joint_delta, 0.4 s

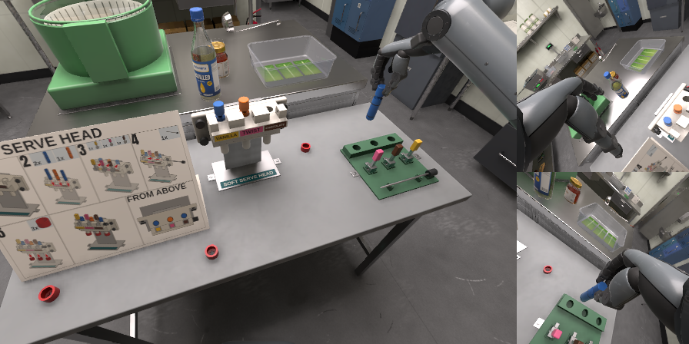R joints 52 64 -29 91 72 -75 12, 679 -310 234, -1 0 -100, 95 32 -1, 13, tips 16 30 123, 25 60 125, 6 59 124, -14 42 57. L joints 102 71 -53 79 -95 96 -150, 577 193 484, 0 0 -100, -100 0 0, 96, tips 17 13 122, 29 -106 123, 6 -107 125, -18 -107 121. Torso joints 600. Base. Head 0 50. Camera 128 0 551, 65 0 -76, 0 -100 0

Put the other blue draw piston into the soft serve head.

R572469487576480419617487t507538482i498478490m500483491r500500500 B500500500
